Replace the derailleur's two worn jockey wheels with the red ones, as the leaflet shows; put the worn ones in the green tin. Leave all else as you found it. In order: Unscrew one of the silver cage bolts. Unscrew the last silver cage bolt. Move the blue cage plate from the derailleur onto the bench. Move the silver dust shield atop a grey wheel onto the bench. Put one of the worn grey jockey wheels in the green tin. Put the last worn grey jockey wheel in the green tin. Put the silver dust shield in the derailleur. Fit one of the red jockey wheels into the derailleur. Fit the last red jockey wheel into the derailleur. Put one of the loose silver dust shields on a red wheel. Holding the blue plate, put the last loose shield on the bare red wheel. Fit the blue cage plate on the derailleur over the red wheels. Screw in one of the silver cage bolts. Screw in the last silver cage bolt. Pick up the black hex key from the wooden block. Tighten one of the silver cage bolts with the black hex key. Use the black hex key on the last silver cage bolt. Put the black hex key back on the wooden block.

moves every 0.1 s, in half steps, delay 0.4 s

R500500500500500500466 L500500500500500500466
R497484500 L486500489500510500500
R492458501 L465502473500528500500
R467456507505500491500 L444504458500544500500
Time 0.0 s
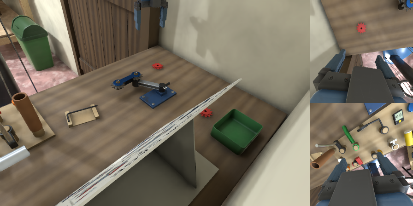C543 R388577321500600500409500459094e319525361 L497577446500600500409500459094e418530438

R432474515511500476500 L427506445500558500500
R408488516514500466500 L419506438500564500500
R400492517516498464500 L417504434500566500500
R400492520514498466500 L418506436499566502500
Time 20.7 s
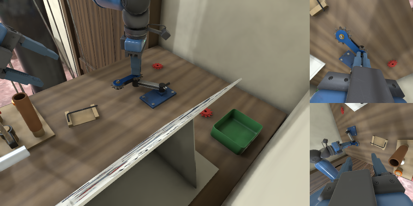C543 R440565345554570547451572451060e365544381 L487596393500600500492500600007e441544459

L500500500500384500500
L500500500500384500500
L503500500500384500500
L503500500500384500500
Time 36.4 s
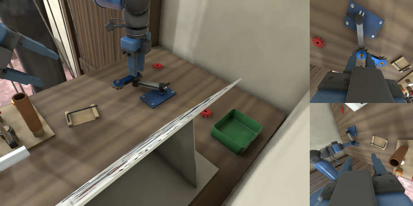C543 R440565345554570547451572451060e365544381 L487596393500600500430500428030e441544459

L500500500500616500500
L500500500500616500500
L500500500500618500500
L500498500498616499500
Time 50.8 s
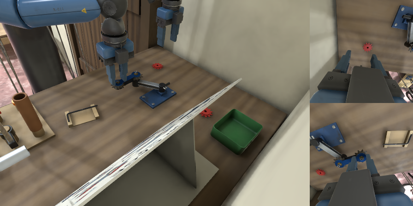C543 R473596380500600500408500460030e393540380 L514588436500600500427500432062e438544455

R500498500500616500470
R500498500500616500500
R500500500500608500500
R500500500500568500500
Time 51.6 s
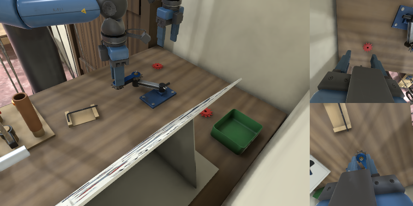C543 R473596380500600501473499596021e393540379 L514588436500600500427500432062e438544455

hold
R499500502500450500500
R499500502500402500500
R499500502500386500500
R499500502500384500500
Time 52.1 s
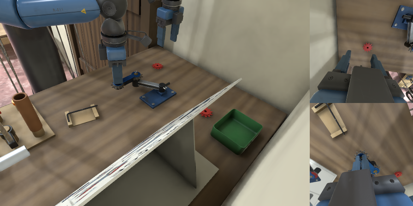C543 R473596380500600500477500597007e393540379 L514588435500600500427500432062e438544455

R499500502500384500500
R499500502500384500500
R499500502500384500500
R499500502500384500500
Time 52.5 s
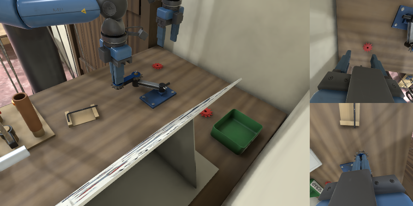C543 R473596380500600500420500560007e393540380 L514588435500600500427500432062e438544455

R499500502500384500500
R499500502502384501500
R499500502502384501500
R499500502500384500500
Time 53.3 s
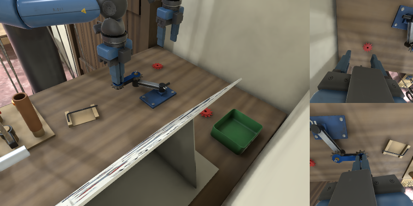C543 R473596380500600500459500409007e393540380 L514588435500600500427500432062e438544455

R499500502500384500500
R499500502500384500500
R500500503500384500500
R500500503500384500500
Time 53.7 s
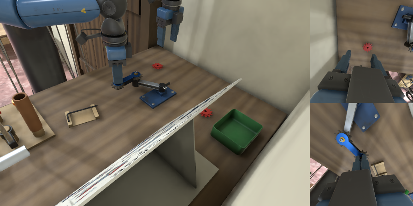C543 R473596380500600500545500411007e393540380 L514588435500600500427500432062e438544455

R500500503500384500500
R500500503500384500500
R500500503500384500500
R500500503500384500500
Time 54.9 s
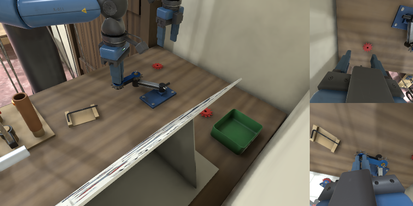C543 R473597380500600500525500597023e393540380 L514588435500600500427500432062e438544455

R500500500500616500500
R500500500500616500500
R500500500499616502500
R500500500502616501500
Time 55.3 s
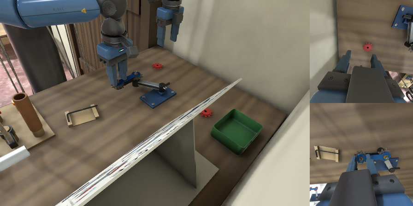C543 R473596380500600500581500559030e392540380 L514588436500600500427500432062e438544455

R500498500500616500500
R500498500500616500500
R500500500500616500500
R500500500500618500500
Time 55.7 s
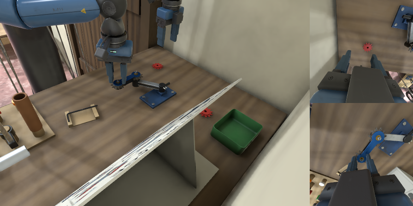C543 R473597380500600500597500475030e393540380 L514588436500600500427500432062e438544455

R500500500500618500500
R500500500500616500500
R500500500500616500500
R500498500500616500500
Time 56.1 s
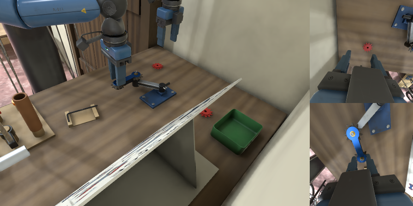C543 R473596380500600500540500409030e393540380 L514588436500600500427500432062e438544455

R500498500500616500500
R500500500500616500500
R499500502500618500500
R499500502500616500500
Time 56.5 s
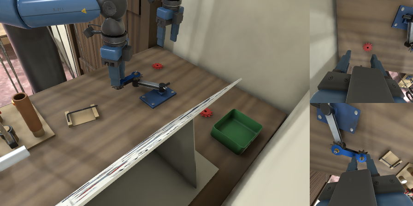C543 R473596380500600500454500411030e393540380 L514588436500600500427500432062e438544455

R500500500500616500500
R500500500500616500500
R500498500500616500500
R500498500500618500470
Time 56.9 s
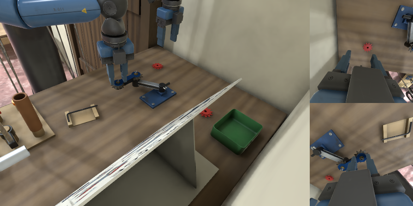C543 R473596380500600500402500481030e393540380 L514588436500600500427500432062e438544455

R500500500500616500500
R500500500500608500500
R500500500498566499500
R500500500498522499500
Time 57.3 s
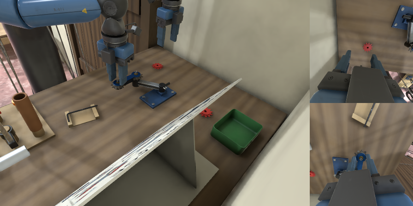C543 R473596380499600500424500565030e393540380 L514588436500600500427500432062e438544455

R498500503
hold
hold
hold
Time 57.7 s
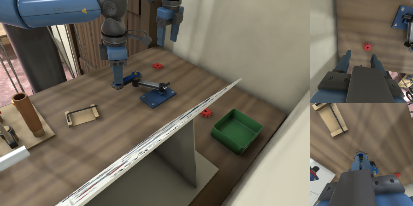C543 R473596380500600500477500597007e393540380 L514588435500600500427500432062e438544455

R498500503502450501500
R498500503502400501500
R498500503502384501500
R498500503502382501500
R498500503500382500500
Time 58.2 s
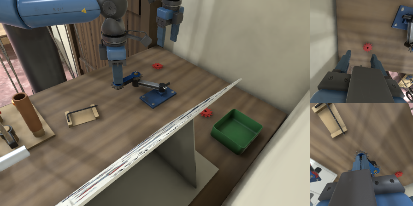C543 R473596380500600500473501596007e393540380 L514588435500600500427500432062e438544455

R499500502500380500500
R499500502502380501500
R499500502502384501500
R499500502500384500500
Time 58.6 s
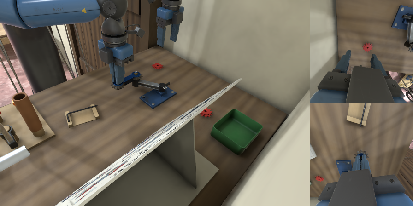C543 R473596380500600500409500541007e393540380 L514588435500600500427500432062e438544455

R500500503500384500500
R500500503500384500500
R500500503500384500500
R500500503500384500500
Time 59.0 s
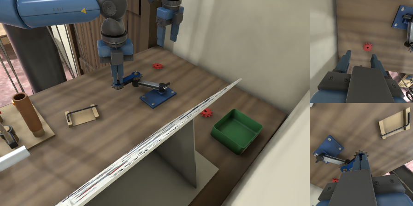C543 R473596380500600500411500454007e393540380 L514588436500600500427500432062e438544455

R500500503502384501500
R500500503502384501500
R500500503500384500500
R499500504501384498500
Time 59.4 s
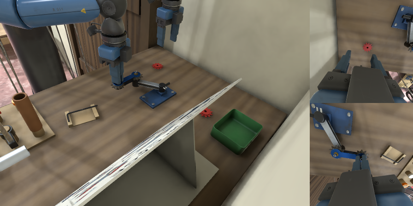C543 R473596380500600500480500402007e393540380 L514588435500600500427500432062e438544455

R499500504501384498500
R499500504500384500500
R499500504502384501500
R499500504502384501500
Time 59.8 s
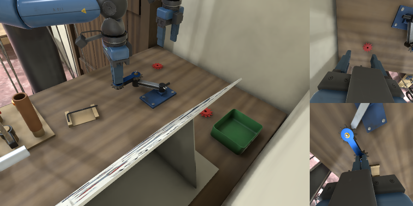C543 R473596379500600500564500423007e393540380 L514588435500600500427500432062e438544455

R498500506500384500500
R498500506500384500500
R498500506502384501500
R498500506502384501500
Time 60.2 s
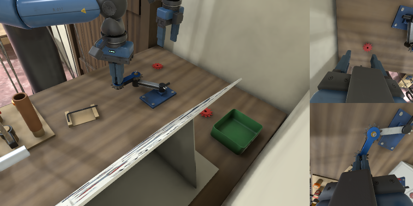C543 R473596379500600500600500501007e393540380 L514588435500600500427500432062e438544455

R498500506502392501523
R496500505502430501500
R496500505502478501500
R496500505502542501500
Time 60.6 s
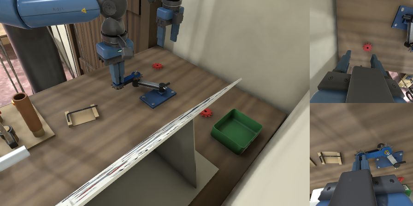C543 R473596379500600499562500579007e393540380 L514588435500600500427500432062e438544455

R496500505502592501500
R499500502500614500500
R500500500500618500500
R500500500500616500500
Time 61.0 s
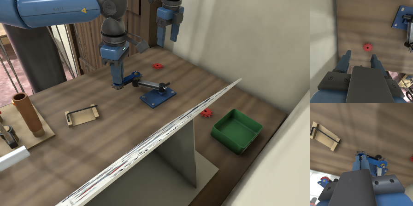C543 R473596380500600500529500596009e393540380 L514588435500600500427500432062e438544455

R500500500500616500500
R500500500500616500500
R500500500500616500500
R500500500500616500500
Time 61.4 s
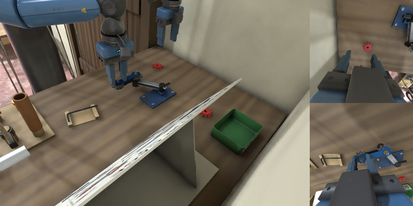C543 R473596380500600500592500540030e393540380 L514588436500600500427500432062e438544455

R500498500500618500500
R500498500500618500500
R500500500500616500500
R500500500500614500500
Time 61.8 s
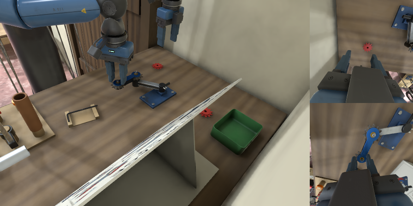C543 R473597380500600500589500454030e393540380 L514588436500600500427500432062e438544455

R500500500500616500500
R500500500500618500500
R500500500500616500500
R500498500500616500500
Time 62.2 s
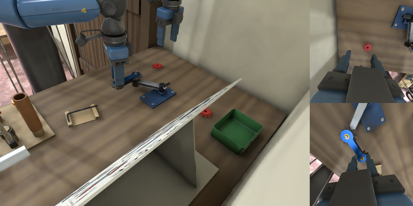C543 R473596380500600500519500402030e393540380 L514588436500600500427500432062e438544455

R498498499500616500500
R500500500500616500500
R499500502500616500500
R499500502500616500500
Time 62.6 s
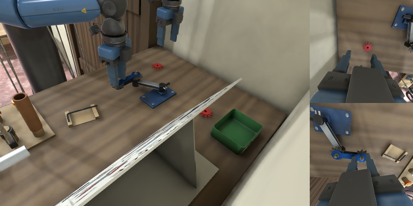C543 R473596380500600500435500424030e393540380 L514588436500600500427500432062e438544455

R500500500500616500500
R500500500500618500500
R500498500500618500470
R500498500500616500500
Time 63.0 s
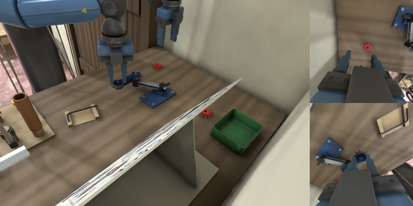C543 R473596380500600500400500503030e393540380 L514588436500600500427500432062e438544455

R500500500498608499500
R500500500498566499500
R500500500500522500500
hold
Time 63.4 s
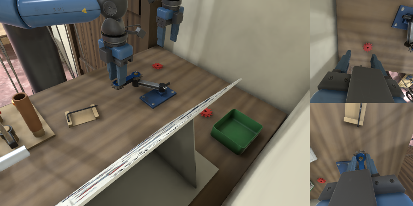C543 R473596380499600500441499580030e393540380 L514588436500600500427500432062e438544455

hold
hold
hold
R498500503500450500500
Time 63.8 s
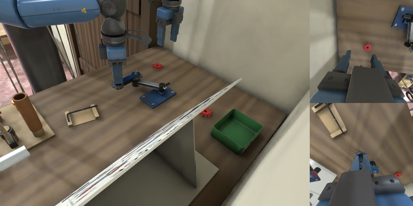C543 R473596380500600500478500597007e393540380 L514588435500600500427500432062e438544455

R498500503502400501500
R498500503502382501500
R498500503502382501500
R498500503502382501500
R498500503502382501500
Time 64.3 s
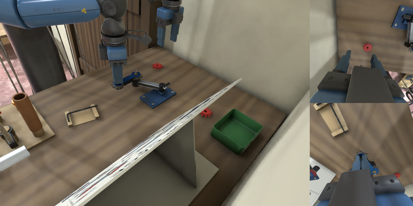C543 R473596380500600500454501589007e393540380 L514588435500600500427500432062e438544455

R499500504500382500500
R499500504502382501500
R499500504502382501500
R499500504502382501500
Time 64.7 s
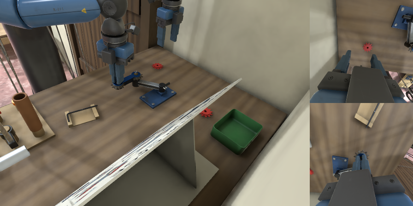C543 R473596380500600500402500520007e393540380 L514588435500600500427500432062e438544455

R499500504502382501500
R499500504502382501500
R499500504502380501500
R499500504503380500500
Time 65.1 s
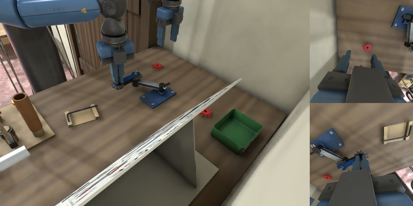C543 R473596380500600500423500436007e393540380 L514588435500600500427500432062e438544455

R499500504503382500500
R499500504500382500500
R499500504500382500500
R499500504502382501500
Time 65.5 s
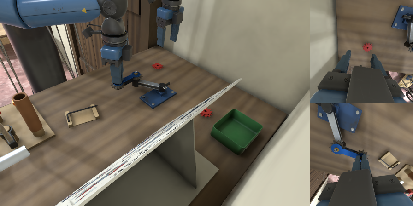C543 R473596380500600500502500400007e393540380 L514588435500600500427500432062e438544455

R499500504502382501500
R499500504500382500500
R499500504500382500500
R499500504502382501500
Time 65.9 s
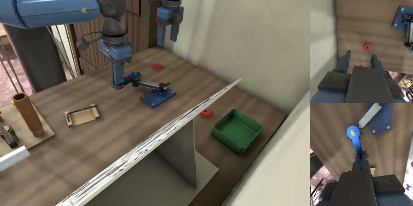C543 R473596380500600500579500438007e393540380 L514588435500600500427500432062e438544455

R499500504502382501500
R499500504502382501500
R499502504502380501500
R499502504502388501523
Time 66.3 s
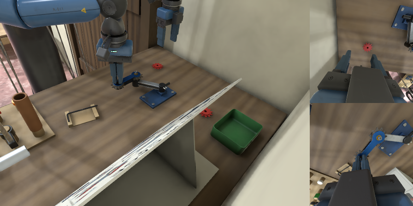C543 R473596380500600499597500522007e393540380 L514588435500600500427500432062e438544455

R499502504503428500500
R499502504503476500500
R498502503500538500500
R498502503500590500500
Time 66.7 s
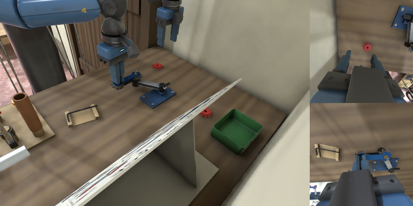C543 R473596380500600499544501590007e393540380 L514588435500600500427500432062e438544455

R499500502500612500500
R500498500502618501500
R500498500500618500500
R500500500500616500500
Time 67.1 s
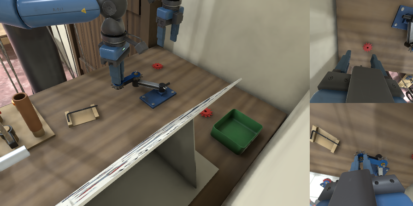C543 R473597380500600500547500588028e393540380 L514588436500600500427500432062e438544455

R500500500500616500500
R500500500500616500500
R500500500500616500500
R499500502500616500500
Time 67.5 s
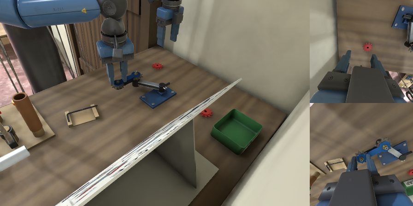C543 R473596380500600500598500519030e393540380 L514588436500600500427500432062e438544455

R500500500500616500500
R500498500500618500500
R500498500500618500500
R500500500500616500500
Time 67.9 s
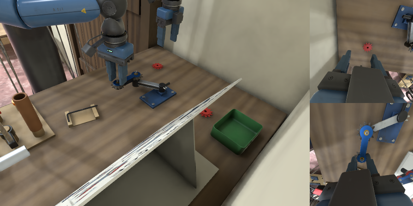C543 R473596380500600500576500435030e393540380 L514588436500600500427500432062e438544455

R500500500500616500500
R500500500500616500500
R500500500500616500500
R500500500500616500500
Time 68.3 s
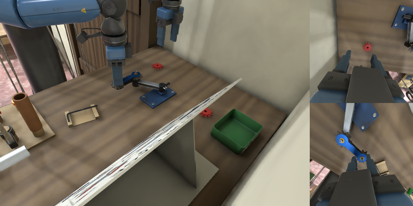C543 R473596380500600500496500400030e393540380 L514588436500600500427500432062e438544455

R500498500500616500500
R499498502500616500500
R499500502500616500500
R500500500500616500500
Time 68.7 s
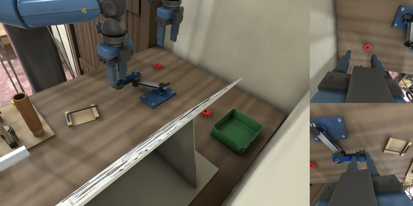C543 R473596380500600500420500440030e393540380 L514588436500600500427500432062e438544455

R500500500500616500500
R500500500500618500470
R498500499500616500500
R500498500498608499500
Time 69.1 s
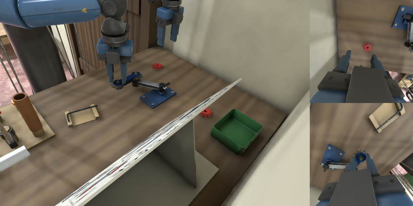C543 R473596380499600500403500525030e393540380 L514588436500600500427500432062e438544455

R500498500498568499500
R500500500500522500500
hold
hold
